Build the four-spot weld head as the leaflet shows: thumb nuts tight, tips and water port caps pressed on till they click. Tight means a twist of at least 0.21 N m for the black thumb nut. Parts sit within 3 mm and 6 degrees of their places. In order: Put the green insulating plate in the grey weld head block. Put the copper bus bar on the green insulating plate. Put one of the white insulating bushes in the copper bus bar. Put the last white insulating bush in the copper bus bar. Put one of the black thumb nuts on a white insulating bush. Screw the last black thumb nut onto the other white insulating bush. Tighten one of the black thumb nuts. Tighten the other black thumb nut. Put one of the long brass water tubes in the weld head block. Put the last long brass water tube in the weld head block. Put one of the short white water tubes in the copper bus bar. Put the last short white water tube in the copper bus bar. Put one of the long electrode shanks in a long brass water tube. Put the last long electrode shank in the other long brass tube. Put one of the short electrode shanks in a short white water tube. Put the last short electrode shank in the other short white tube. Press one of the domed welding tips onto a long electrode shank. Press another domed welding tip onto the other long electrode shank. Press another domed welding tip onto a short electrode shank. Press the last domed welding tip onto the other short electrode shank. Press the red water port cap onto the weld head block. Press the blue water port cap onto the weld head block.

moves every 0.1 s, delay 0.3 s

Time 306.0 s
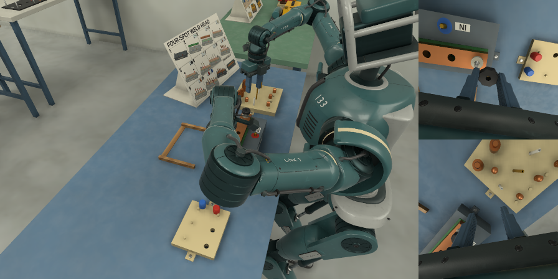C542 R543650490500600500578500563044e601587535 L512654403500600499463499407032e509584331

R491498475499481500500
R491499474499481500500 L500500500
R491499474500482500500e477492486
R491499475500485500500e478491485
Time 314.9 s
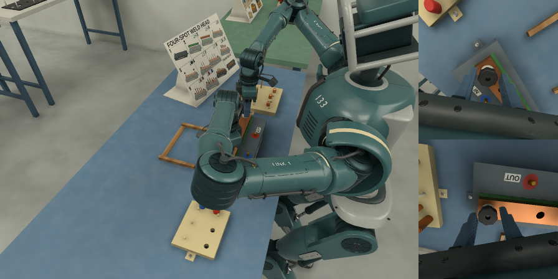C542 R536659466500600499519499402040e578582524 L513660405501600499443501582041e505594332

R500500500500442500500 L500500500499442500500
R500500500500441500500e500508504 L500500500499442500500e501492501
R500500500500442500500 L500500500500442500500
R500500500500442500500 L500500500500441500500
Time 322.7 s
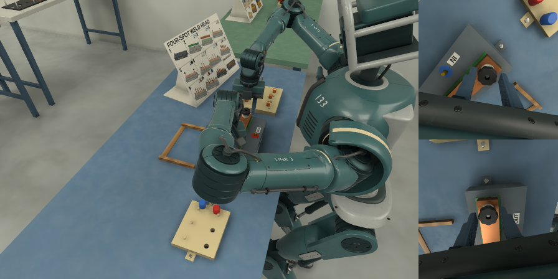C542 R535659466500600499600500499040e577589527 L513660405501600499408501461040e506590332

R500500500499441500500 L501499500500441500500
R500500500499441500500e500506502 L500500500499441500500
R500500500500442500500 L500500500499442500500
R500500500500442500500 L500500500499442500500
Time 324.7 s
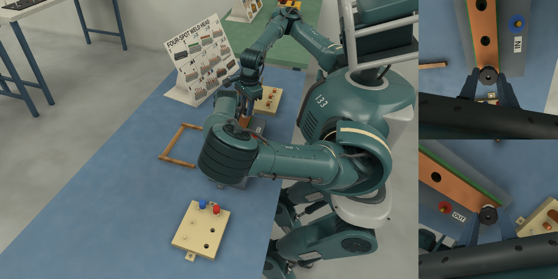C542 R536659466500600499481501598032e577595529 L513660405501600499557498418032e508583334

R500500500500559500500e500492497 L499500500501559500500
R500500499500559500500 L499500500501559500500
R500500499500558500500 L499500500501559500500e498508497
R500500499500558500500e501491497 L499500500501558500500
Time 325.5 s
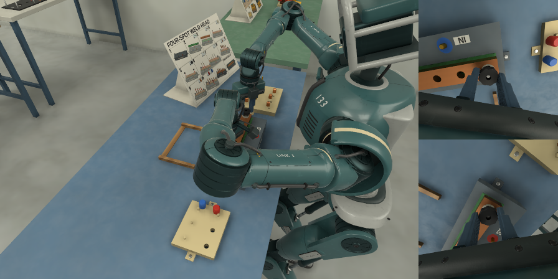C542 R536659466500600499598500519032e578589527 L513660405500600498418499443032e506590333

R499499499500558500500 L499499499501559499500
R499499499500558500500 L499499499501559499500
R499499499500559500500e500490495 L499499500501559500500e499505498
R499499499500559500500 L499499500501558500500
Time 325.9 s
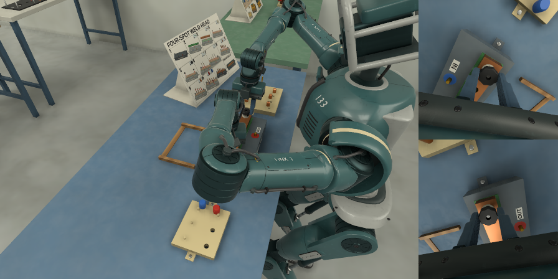C542 R536659466500600499580500440032e578585526 L513660405500600499403501523032e505593332

R499499499500558500500 L498499500501558500500
R499499499501558500500e501488494 L498499500501558500500e499505499
R499499500501559500500 L498499500501559501500
R499499500501559500500 L498499500501559501500
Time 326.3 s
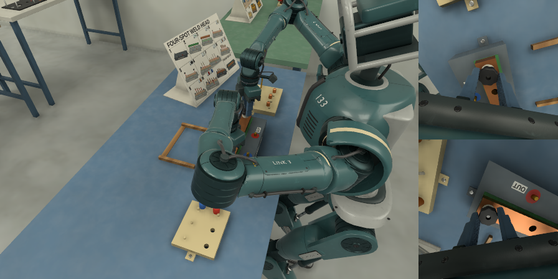C542 R536659466500600499509499400032e578582524 L513660405501600499452501588032e505596331

R499499500501558500500e501486492 L498499500501558500500e499504499
R499499500501558500500 L498499500501558500500
R499499500501558500500 L498499500501558500500
R499499500501559500500e501485490 L498499500501558500500e500504498
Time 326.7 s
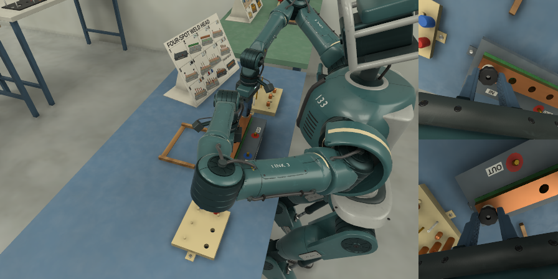C542 R536659466500600499432499427032e579577521 L513660405501600499533501594032e504598331

R499499500500546500500 L498499500501546500500
R500499500500524500500 L498499500501524500500
hold
hold
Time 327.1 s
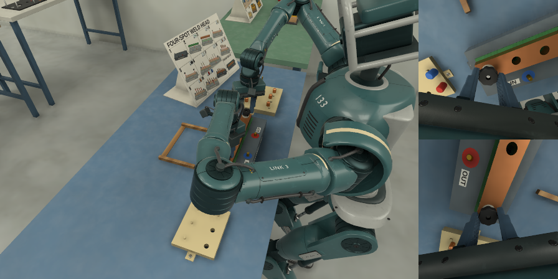C542 R536659466500600499400500506032e579571518 L513660405501600498594500535032e504600331

hold
R500499500500499500514 L499499500501500500515
R500499500500499500508 L499499500501500500508
hold
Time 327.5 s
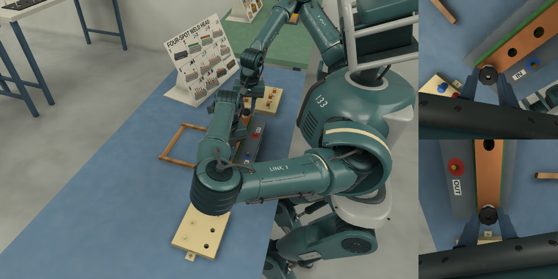C542 R536659466500600499401500512032e579571518 L513660405501600498596500529032e504600331

hold
R500500500500488499500 L500500501500487500500
R500500500500466499500 L500500500500465500500
R500500501500449500500 L500500500499448500500e501493501
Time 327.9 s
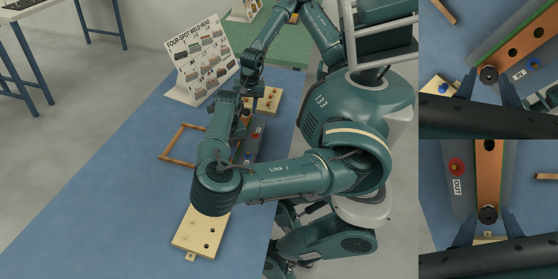C542 R536659466500600499401500511046e579571518 L513660405501600499596499528040e504600331

R500500500500442500500 L500500500499442500500
R500500500500441500500e498510506 L500500501500442500500
R500500500500442500500 L500500500500442500500
R500500500499442500500 L500500500500442500500
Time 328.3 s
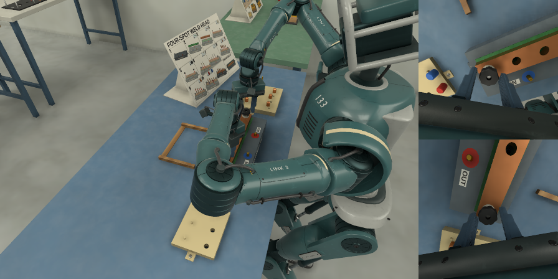C542 R536659466500600499408500461040e579576521 L513660405501600499568500573040e504598331

R500501500499442500500 L500500500500442500500e502493500
R499500500500442500500 L500500500500441500500
R500500500500442500500e499508504 L500499500499441500500
R500500500500442500500 L501500500499442500500
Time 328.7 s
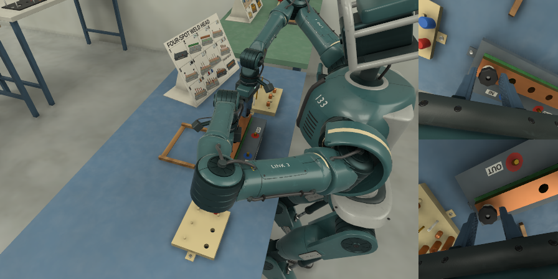C542 R536659466501600499468499405040e578581523 L513660405501600499492501600040e505596331

R500500500499441500500 L500500500500442500500
R500500500500441500500e500509504 L500500500500442500500e502493500
R500500500500442500500 L500500500500442500500
R500500500500442500500 L500500500500441500500
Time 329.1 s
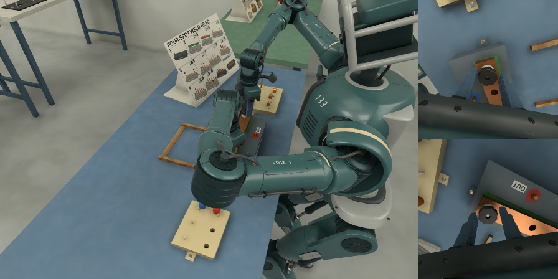C542 R535659466500600500549500413040e578585525 L513660405501600499420501560040e505594332

R500500500500442499500e499507503 L500500500500441500500e502492501
R500500500500442500500 L500500500499442500500
R500500500500441500500 L500500500499442500500
R500500500499442500500e500507502 L500500500499442500500
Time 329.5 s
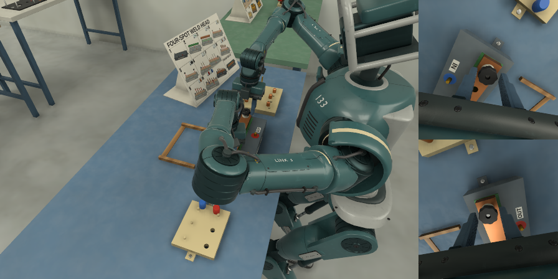C542 R536659466500600500597500478040e578588527 L513660405501600500402501481040e506591332

R500500500500442499500 L500500500500442500500e503490502
R500500500500442500500 L500500500500441500500
R500500500500442500500 L500500500500442500500
R500501500500441499500 L500500500499442500500
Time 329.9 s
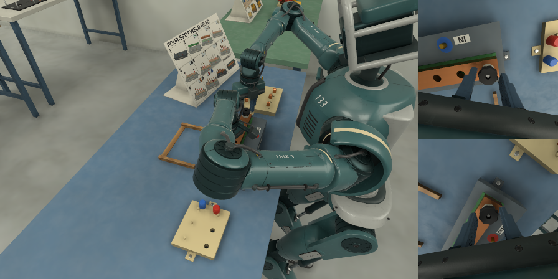C542 R536659466500600499575500566040e577591527 L513660405501600499457500410040e507587333

R500500500500441500500e499505501 L500500500499442500500e504489504
R500500500500442500500 L500500500499441500500
R500500500500442500500 L500499500499441500500
R500500500500454500500 L500500500500454500500
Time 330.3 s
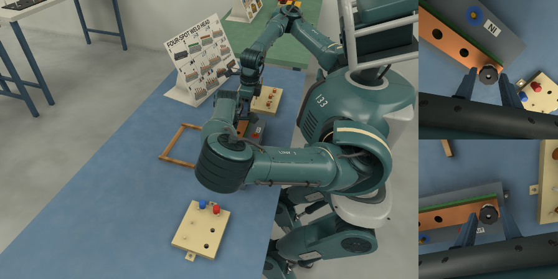C542 R536659466501600499511500599040e577594528 L513660405501600499529499404040e508584334

R500500500500476500500 L500500500500477500500
hold
hold
R500500500500501500460 L500500500500500500460
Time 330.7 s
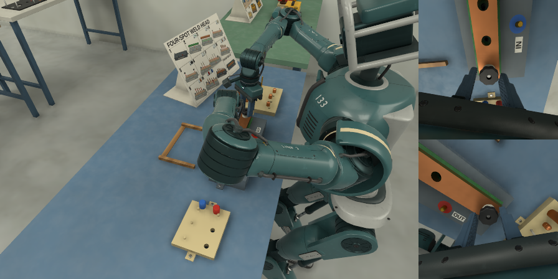C542 R536659466500600499444501583040e577597529 L513660405501600499585499447040e509581334

Re500497499
R500500500
hold
hold
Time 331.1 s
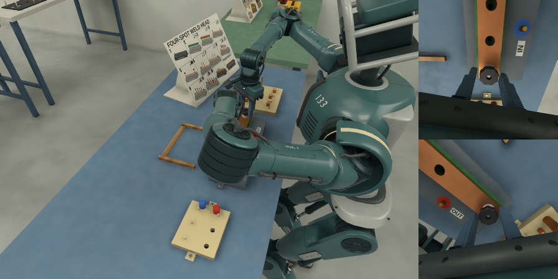C542 R536659466500600499442500582034e577596529 L513660405501600499586499448034e509581334

hold
R500500500500512500500 L499500500500513500500
R500500500500535500500 L499500500500535500500
R500500500500552500500e501493498 L499500500501552500500e498507498
R500500500500557500500 L499500500501558500500
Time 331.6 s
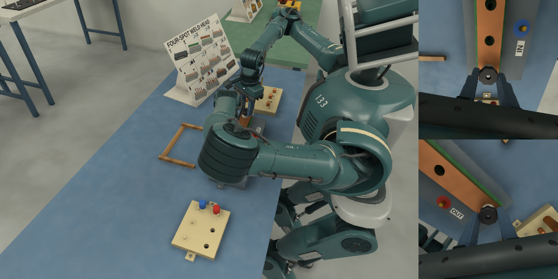C542 R536659466500600499444500583032e577596529 L513660405501600499585498447032e509581334

R500500500500558500500 L499500500501558500500
R500500500500558500500e501494499 L499500500501558500500
R500500500500559500500 L499500500501559500500
R500500499500559500500e501491497 L499500500501559500500e498506498
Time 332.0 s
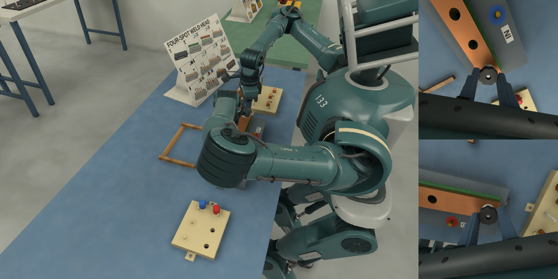C542 R536659466500600499511501599032e577594528 L513660405501600499529498404032e508585333

R500500499500559500500 L499500500501558500500
R500500499500558500500 L499500500501558500500
R500500499500558500500e501490497 L499500500502558500500
R500500499500558500500 L499500500502559500500
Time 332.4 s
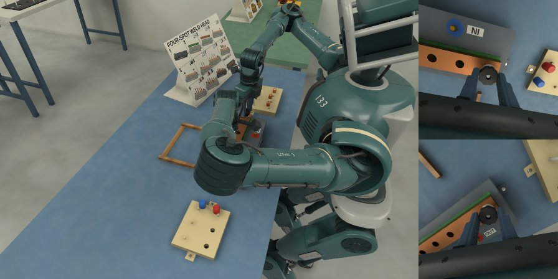C542 R536659466500600499582500558032e577591527 L513660405501600498448499415032e507588333

R500500499501559500500 L499500500501559500500e499505497
R499500499501559500500 L499499499501559500500
R499500499500558500500 L499499499501558500500
R499500499500558501500e501490497 L499499499501558500500
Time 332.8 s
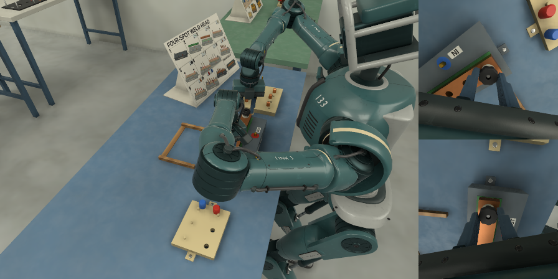C542 R536659466500600499598500478032e578587526 L513660405501600499402500482032e506591332

R499500499500558501500 L499499500500558500500
R499500499500559501500 L498499500500558500500e499504500
R499499499500559500500e501489494 L498499500500559500500
R499499499501558500500 L498499500500559500500
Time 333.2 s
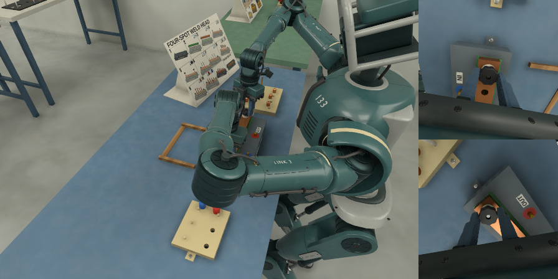C542 R536659466501600499549499413032e578584525 L513660405501600500420501560032e505595331

R499499499501558500500 L498499500501559500500
R499499500501558501500 L498499500501558500500e499505499
R499499500501559500500 L498499500501558501500
R499499500501559500500e501485491 L498499500501558501500
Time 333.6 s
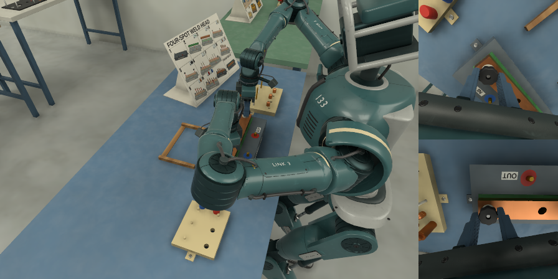C542 R536659466501600499459499409032e578580523 L513660405502600499502501600032e504597331

R499499500501558500500 L498499500501558500500
R499499500501558500500 L498499500501559500500e500502499
R499499500500546500500 L498499500501546500500
R500499500500524500500 L499499500501524500500
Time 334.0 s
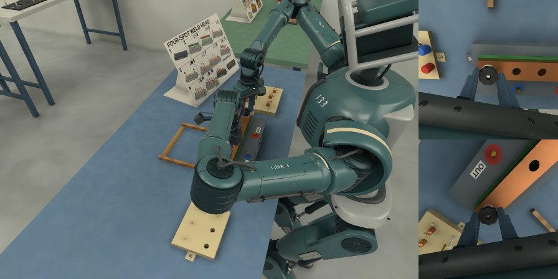C542 R536659466500600499408500460032e579574520 L513660405501600498568500573032e504599331

hold
hold
R500499500500500500514 L499499500501500500514
R500499500500500500508 L499499500501500500509
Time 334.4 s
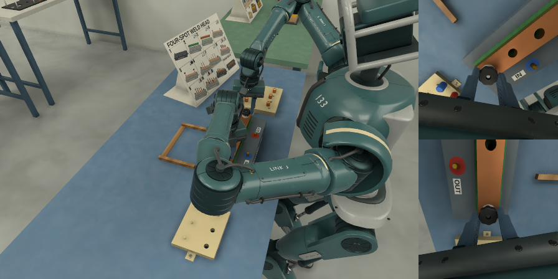C542 R536659466500600499401500511032e579572518 L513660405501600498596499529032e504600331

L499499500
L500500500500499500500
R500500500500496500500 L500500500500495500500
R500500500500477500500 L500500500500477500500
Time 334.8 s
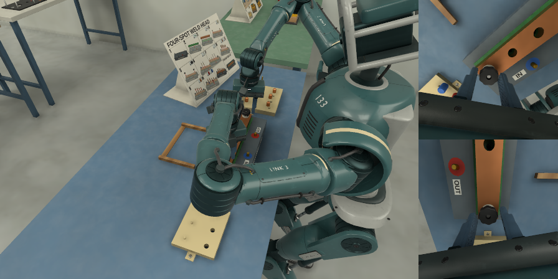C542 R536659466500600499401500512042e579572518 L513660405501600499596499528041e504600331

R500500500500456500500 L500500500500456500500
R500501500500444500500e498511506 L500500500499444500500e501494501
R500500500500442500500 L500500500499442500500
R500500500500442500500 L500500501500441500500
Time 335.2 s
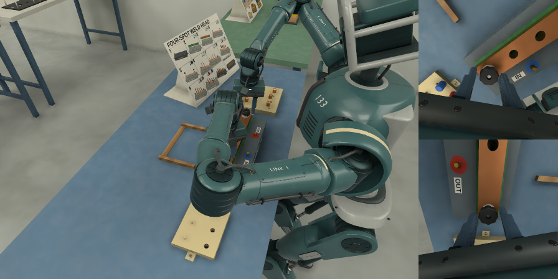C542 R536659466500600499400500490040e579574520 L513660405501600499587499549041e504600331

R500500500500441500500 L500500500500441500500e501495500
R500500500500441500500 L500500500500442500500
R500500500500442500500 L501500500500442500500e502492501
R500501501500442500500e499509503 L501500500499442500500
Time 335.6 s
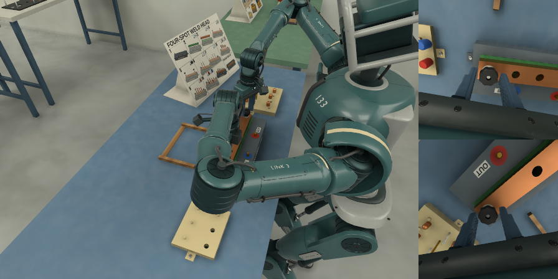C542 R536659466500600499440500420040e578579523 L513660405501600499522500597041e504597331

R500500500500442500500 L500499500499442500500
R500500500500442500500 L500500500500441500500
R500500500500442499500 L500500500500441500500
R500500500500442499500e499508503 L500500500500442500500e502492501
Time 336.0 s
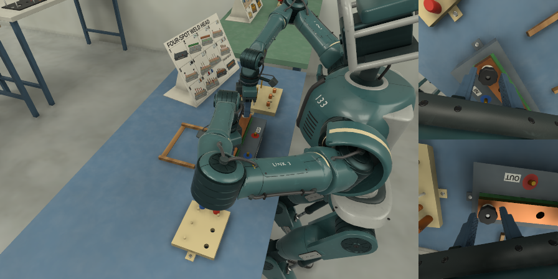C542 R536659466500600500520500402040e578583525 L513660405501600499443501582041e505594332

R499500500499441500500 L500500500500442500500
R500500500499441500500 L500500500500442500500
R500500500500442500500e499507503 L500500500499442500500e502492502
R500500500500442500500 L500500500499441500500
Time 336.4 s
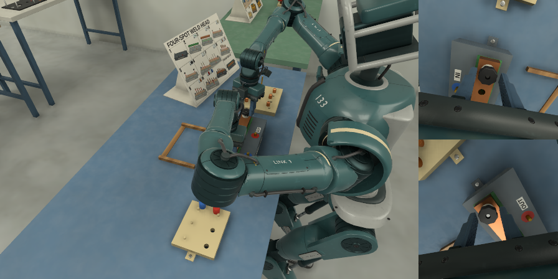C542 R536659466500600500586500449040e578587526 L513660405501600499401501513041e506592332

R500500500500441500500 L500500500500441500500
R500500500500442500500e499506502 L500500500500442500500e503492501
R500500500500442500500 L500500500499442500500
R500500500500441499500 L500500500499441500500
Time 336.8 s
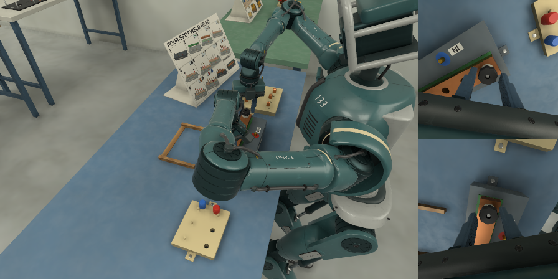C542 R536659466500600499596500529040e577591527 L513660405501600499424500435041e506589332

R500501500500441499500e499507502 L500500500500441500500
R500500500500442500500 L499500500500442500500e504490502
R500500500500442500500 L500500500499442500500
R500500500500442500500 L500499500499442500500
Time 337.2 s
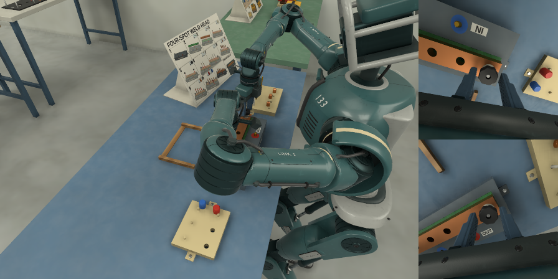C542 R536659466500600499542500591040e577593528 L513660405501600499498499400041e507586333

R500500500500446500500e499503500 L500500500500446500500
R500500500500465500500 L500500500500465500500
R500500500500486500500 L501500500500486500500
R500500500
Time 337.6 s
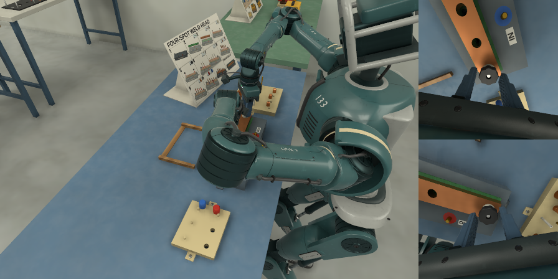C542 R536659466500600499461501592040e577596529 L513659405501600499572499431041e509582334

R500500500500500500460 L500500500500500500460
hold
hold
R500500500
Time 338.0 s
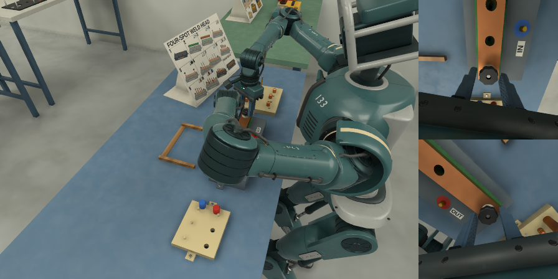C542 R536659466500600499442501582040e577596529 L513660405501600499586499448041e509581334

R500500500500504500500 L499500500500504500500
R500500500500521500500 L499500500500523500500
R500500500500541500500 L499500500500544500500
R500500500500552500500e500494498 L499500500500556500500e497507499
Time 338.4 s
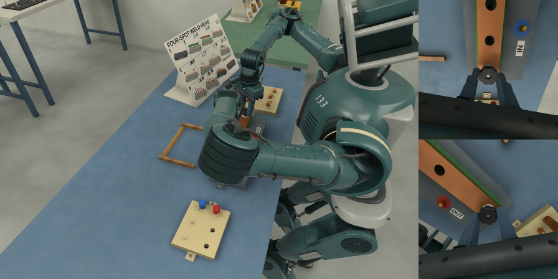C542 R536659466500600499443501582031e577596529 L513660405501600499585499448031e509581334

R500500500500553500500 L499500500501558500500
R500500500500553500500 L499500500501558500500
R500500500500554500500e500493497 L499500500501558500500
R500500500500554500500 L500500500501558500500
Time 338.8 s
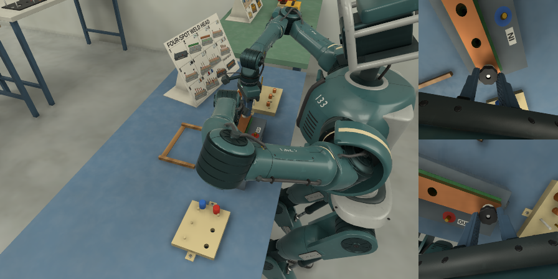C542 R536659466500600499497501600031e577594528 L513660405501600499539498408031e508585333

R500500499500554500500 L500500500501558500500e499505498
R500500499500554500500 L500500500501558500500
R500500499500554500500e500491497 L499500500501558500500
R500500499500553500500 L499500500501558500500
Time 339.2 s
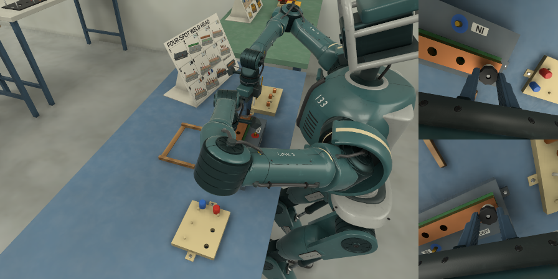C542 R536659466500600499567501574031e577592528 L513660405501600499458499409031e507588333

R500499499500553500500 L499500499501558500500
R500499499501554500500e499493496 L499500499501558500500
R499499499501554500500 L499499499500558500500
R499499499500554500500e501490496 L499499499500558500500e499504500
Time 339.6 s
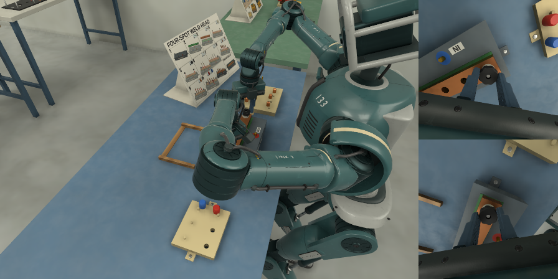C542 R536659466500600499600500507031e578589527 L513660405500600499405500469031e506591332

R499499499500554500500 L499499499500558500500
R499499499500554500500 L498499499500558500500
R499499499500554500500e501491496 L498499499500558500500e499505499
R499499499500553500500 L498499500500557500500
